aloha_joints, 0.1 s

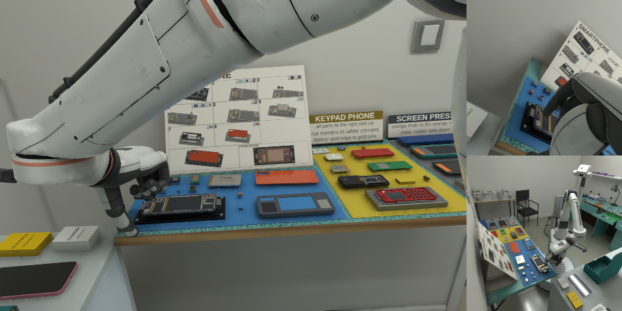R joints -4 11 107 -80 69 84, 639 -140 47, 9 -24 -97, 38 -89 26, 46, tips 21 20 177, 21 114 178, 9 62 105, -14 57 94, -30 56 84. Torso joints 421. Camera 199 216 378, 47 -79 -39, -87 -48 -6
[-0.066, 0.198, 1.874, -1.389, 1.211, 1.465, 0.34, 0.021, 0.020, 0.177, 0.021, 0.114, 0.178, 0.009, 0.062, 0.105, -0.014, 0.057, 0.094, -0.030, 0.056, 0.084, 0.421]

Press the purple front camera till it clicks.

[-0.065, 0.197, 1.877, -1.389, 1.209, 1.467, 0.34, 0.022, 0.020, 0.176, 0.022, 0.113, 0.178, 0.009, 0.062, 0.105, -0.014, 0.057, 0.094, -0.030, 0.056, 0.084, 0.421]
